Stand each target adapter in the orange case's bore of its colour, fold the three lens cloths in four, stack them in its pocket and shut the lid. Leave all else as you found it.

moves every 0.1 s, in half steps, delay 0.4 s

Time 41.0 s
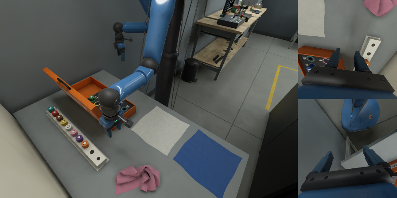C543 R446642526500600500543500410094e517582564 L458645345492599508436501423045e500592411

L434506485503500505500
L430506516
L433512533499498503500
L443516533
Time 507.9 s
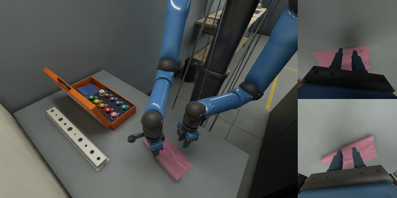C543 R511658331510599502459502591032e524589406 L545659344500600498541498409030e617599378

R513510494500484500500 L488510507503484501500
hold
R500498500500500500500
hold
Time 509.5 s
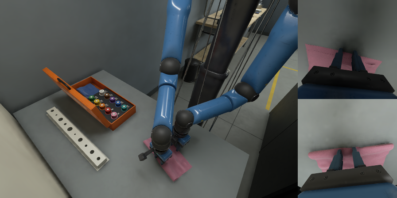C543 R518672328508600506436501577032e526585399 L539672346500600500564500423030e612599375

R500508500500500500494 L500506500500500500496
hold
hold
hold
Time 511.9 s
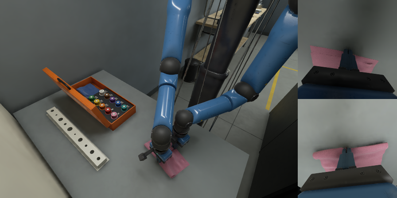C543 R518672328508600506436501577002e526585398 L539672346499600500564500423002e612599375

R500506500
hold
hold
R500504500 L504504500
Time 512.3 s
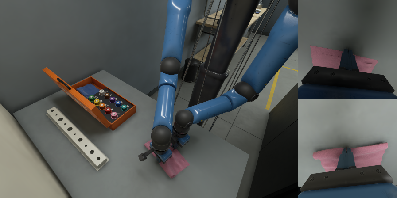C543 R519672329508600506436501577002e526585399 L539672346499600499564500423002e612599375

R500500500 L504500500
R500492500 L502492499
R500484500 L502484499
R500476500 L501476502
R499472503 L502474503
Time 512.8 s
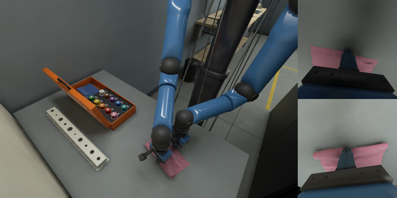C543 R519672329508599506436501577002e526585399 L539672346500600499564500423002e612599376

R499472503 L501472502
R500474500 L500474500
R499474498 L500474500
R499474498 L500474500
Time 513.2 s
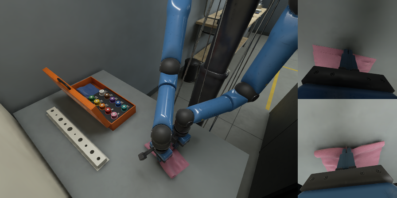C543 R519668328508599506436501577002e526587401 L539668346500600499564500423002e613599376

R500474500 L500474500
R501476502 L501474502
R500482500 L501480502
R500488500 L500490500
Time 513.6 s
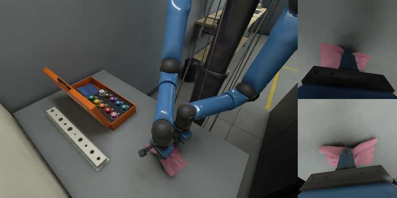C543 R518662329508599506436501577002e526588402 L539662346500600499564500423002e613599376

L500496500
hold
hold
hold
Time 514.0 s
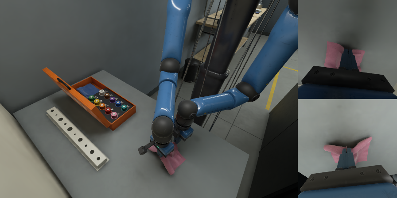C543 R518657329508599506436501577002e527588403 L539657346500600499564499423002e613599376

R500492500 L502492499
R500484500498502501500 L502484499500502500500
R498470501499504503500 L502472499501504502500
R498458504501506502500 L502458499499506503500
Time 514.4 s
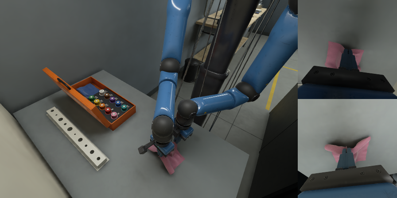C543 R518657329508599506436500577002e527588403 L539657346500600499564499423002e613599376

R497452507500510500500 L500452500498508501500
R494452509500514500500 L501450502500512500500
R490456514501518502500 L498456501500518500500
R486462518499520503500 L496462500500522500500
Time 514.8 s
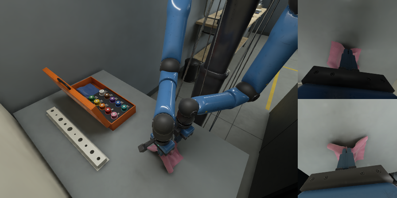C543 R518652329507600506437500578002e527589404 L539652345499600499562500422002e614599376

R483466522499524503500 L494466502498524501500
R484468524499526503500 L492466503499524503500
R484470524498526501500 L493468504499526503500
R481472526498524501500 L493470504498526501500
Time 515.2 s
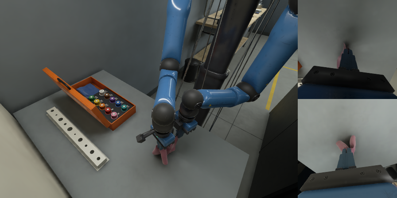C543 R517642331507600505447500585002e526590408 L539642345498600499553500415002e612599376

R479474530497524502500 L486474509497524499500
R476478537497526502500 L481480514496524498500
R472484541496526500500 L474482519493526500500
R468486544493524500500 L472484523493524500500
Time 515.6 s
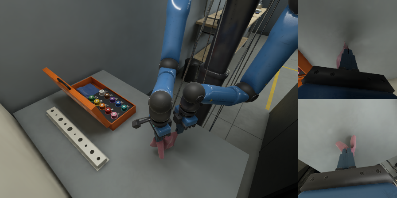C543 R513635337506600502465501594002e526592413 L537635346496600499535500406002e611599375

R469486545493524500500 L470486524493524500500
R470486547493524500500 L470486524493524500500
R468486546493524500500 L470486524493524500500
R468486546491524501500 L469486522491524501500
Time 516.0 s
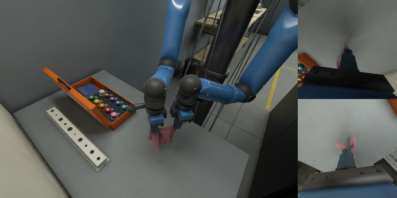C543 R506630346505600496485505599002e526595421 L532630350496600495515495401002e606598374

R469486545491524501500 L467486523491524501500
R469486545493524500500 L468486525493524500500
R468488546494524499500 L468486525494526502500
R467490549496524500500 L467488526496526500500
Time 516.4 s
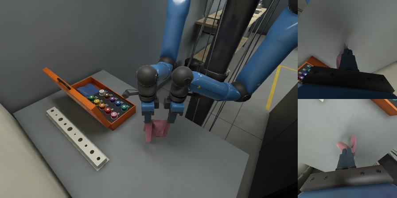C543 R500627355504599490502510599002e527597431 L526627354495599490499490401002e601597375

R467492549497526502500 L463490528497524499500
R467494549498526501500 L460494530497524499500
R466494552501526502500 L458494531499526498500
R466496555503526501500 L456496532502526499500
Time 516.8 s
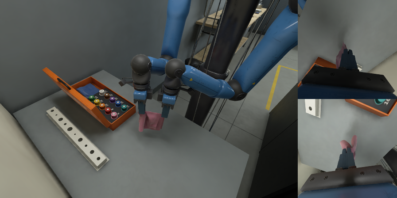C543 R493624365502599483520516597002e529599439 L519624360492599486480484403002e596596376

R466496555503526501500 L455496533502526499500
R466496552503524501500 L456496532500524500500
R470498550503524501500 L460496530500522500500
R474498545501522502500 L463496528500522500500
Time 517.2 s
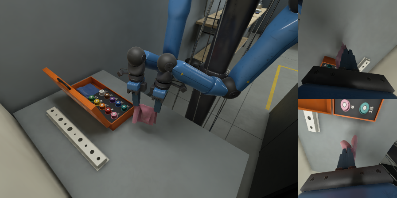C543 R486623377498598482539517591002e532599444 L510623367491599486461484409002e588594377

R477496535501518502500 L470496524500518500500
R482498528503514501500 L477496517500514500500
R488498519503510501500 L486498511502510499500
R493498511 L490500506502506499500
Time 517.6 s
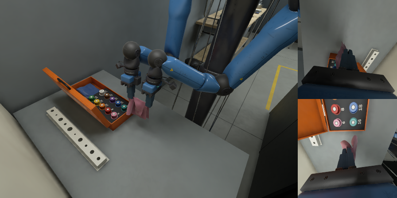C543 R478622389494599484557516581002e535599447 L499622374489599488443484419002e581591379

R496500505500502500500 L497500502
hold
hold
hold
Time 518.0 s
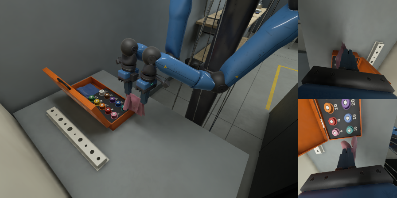C543 R475622394493599486562515577002e535599447 L495622377489599490437485424002e577590380

hold
hold
hold
B500498500
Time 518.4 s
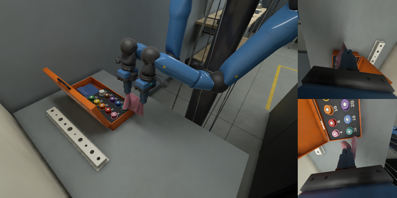C543 R475622394493599486563515576002e535599447 L495622377489599490437485424002e577590380

B499494500
B498488500
B497482500
B497477500
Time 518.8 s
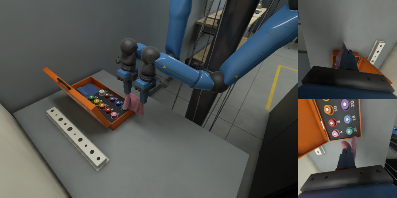C543 R475622394493599486563515576002e535599447 L495622377489599490437485424002e577590380

B496473500
R498500504 B496469500
B495465500
B495461499
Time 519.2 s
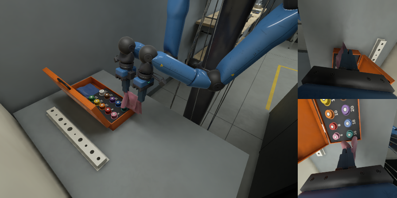C543 R470622399493599486563515576002e530599452 L491622382488599490437485424002e572590385

B494458499
B494455500
B493453500
B493451500
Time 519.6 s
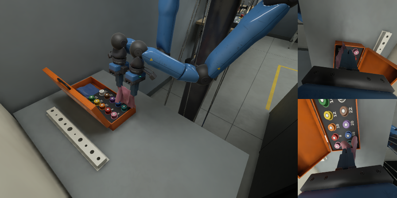C543 R459622411493599486563515576002e519599464 L480622394489599490437485424002e562590396

B493450500
B493450500
B493450499
B493451499
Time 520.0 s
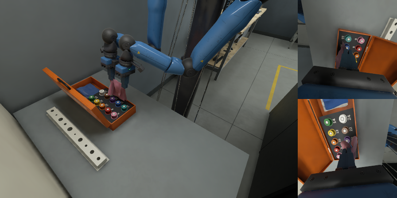C543 R445622427493599486563515576002e505599479 L465622410489599490437485424002e548590412

B493452500
B493454500
B494456500
B494458500
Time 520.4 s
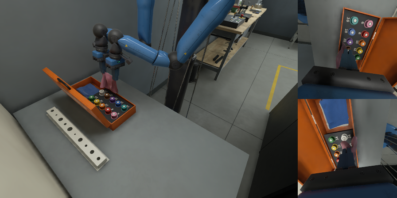C543 R429622443493599486563515576002e490599496 L450622426489599490437485424002e532590429

B495462500
B495466500
B496470500
B496475499
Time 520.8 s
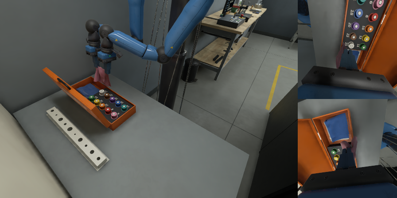C543 R416622458493599486563516576002e476599511 L436622441489599490437485424002e519590443

B497479499
B498484500
B499489501
hold
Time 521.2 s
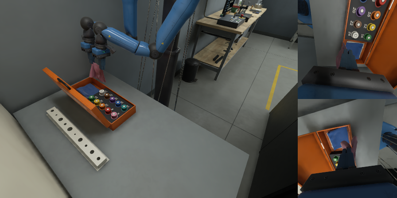C543 R406622469493599486563515576002e467599521 L427622452489599490437485424002e509590454

hold
hold
hold
hold
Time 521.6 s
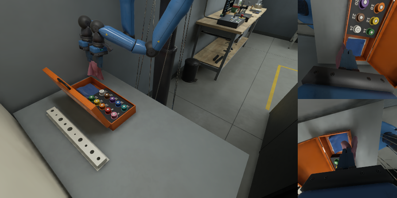C543 R403622473493599486563515576002e464599525 L423622456489599490437485424002e506590457

hold
hold
hold
hold
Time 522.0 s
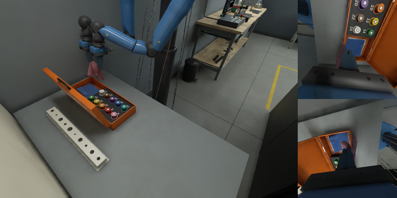C543 R404622472493599486563515576002e464599525 L424622455489599490437485424002e506590457

R504502502502500499500 L504502502502500499500
R508506505 L508506505
R512512511505500497500 L512512511505500497500
R516518521506500494500 L516518521506500494500
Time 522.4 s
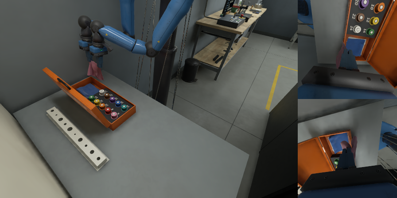C543 R403622472493599486563515576002e464599525 L424622455489599490437485424002e506590457

R519524526507500493500 L518524524507500493500
R522528527509500492500 L522526527509500492500
R523530526509500492500 L523528526509500492500
R522530524509500492500 L522528524509500492500
